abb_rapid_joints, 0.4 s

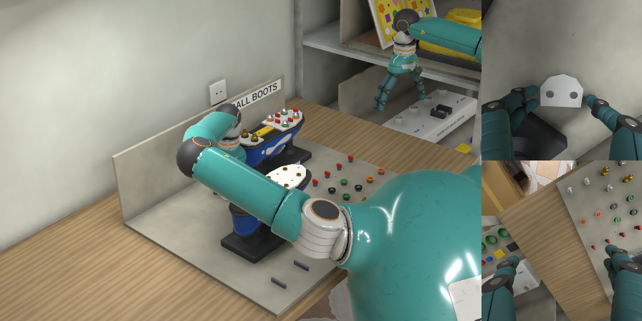R joints 154 76 -103 83 -62 100 127, 542 -276 217, 0 0 -100, 0 100 0, 126, tips 0 -75 146, 12 74 147, -12 74 147. L joints 131 68 -100 84 -72 80 105, 598 241 30, 1 0 -100, 44 90 1, 71, tips 0 45 145, 12 -44 147, -12 -44 147. Torso joints 333. Base. Camera -942 798 1076, 81 -31 -50, -38 -92 -5
T_ROB_R: MoveAbsJ [154.2,75.7,-103.0,83.1,-61.6,100.0,126.9], vmax, fine, tool0;
T_ROB_R: g_MoveTo 126.1;
T_ROB_R: Set_thumb [0.0,-74.9,145.6];
T_ROB_R: Set_index [11.5,73.6,146.7];
T_ROB_R: Set_middle [-11.5,73.6,146.7];
T_ROB_L: MoveAbsJ [131.2,67.7,-100.0,83.9,-71.7,79.8,104.7], vmax, fine, tool0;
T_ROB_L: g_MoveTo 71.4;
T_ROB_L: Set_thumb [0.0,44.9,145.3];
T_ROB_L: Set_index [11.5,-43.6,146.6];
T_ROB_L: Set_middle [-11.5,-43.7,146.8];
Set_torso [332.8];
Set_base [0.0,0.0,0.0];

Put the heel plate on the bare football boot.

T_ROB_L: MoveAbsJ [131.2,67.7,-100.0,83.8,-71.7,79.8,104.6], vmax, fine, tool0;
T_ROB_L: g_MoveTo 58.7;
T_ROB_L: Set_thumb [0.0,37.8,145.3];
T_ROB_L: Set_index [11.5,-36.6,146.7];
T_ROB_L: Set_middle [-11.5,-36.7,146.8];
Set_base [-0.1,0.1,0.0];
